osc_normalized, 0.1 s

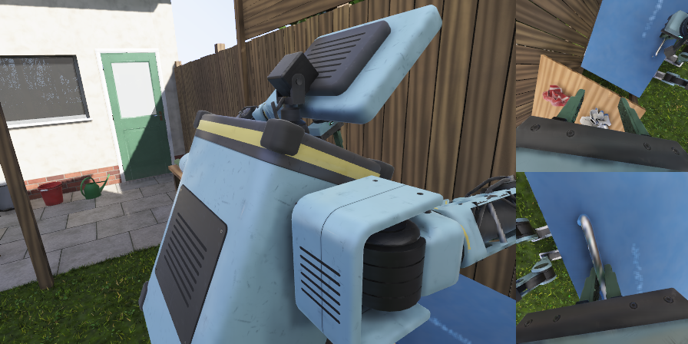R 337 -18 215, 26 -1 -96, 96 -1 26, 12. L 417 215 556, 34 0 -94, -93 -16 -34, 61. Base. Camera -224 -472 776, 45 85 -28, 87 -48 -6

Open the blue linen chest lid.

[0.007, 0.000, 0.035, 0.000, 0.011, 0.000, 0.99, 0.000, 0.000, 0.000, 0.000, 0.000, 0.000, -0.11, 0.000, 0.000, 0.000]
